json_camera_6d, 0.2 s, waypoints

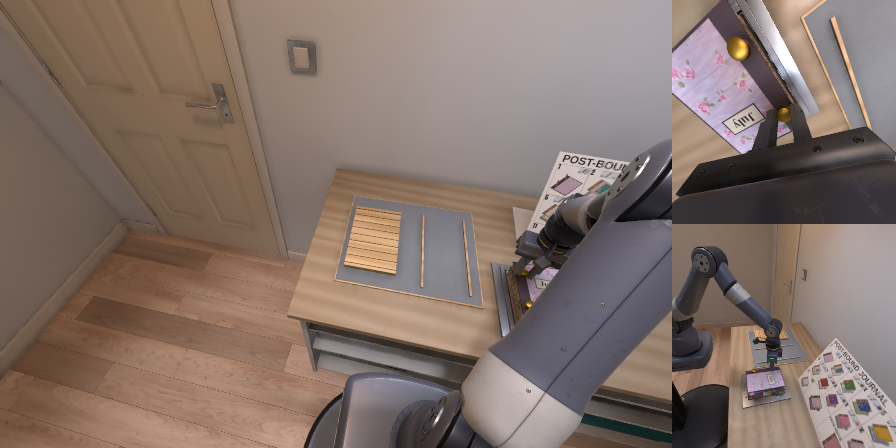R 492 123 739, 1 64 77, -89 -35 30, 21. Base. Camera 731, 0 -64 -77
{"arm": {"position": [0.492, 0.123, 0.739], "rotation": [-0.465, 0.682, -0.564, -0.885, -0.354, 0.302], "gripper": 0.021}, "base": [0.000, 0.000, 0.000]}

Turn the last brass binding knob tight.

{"arm": {"position": [0.492, 0.123, 0.739], "rotation": [-0.463, 0.684, -0.564, -0.886, -0.352, 0.300], "gripper": 0.028}, "base": [0.000, 0.000, 0.001]}
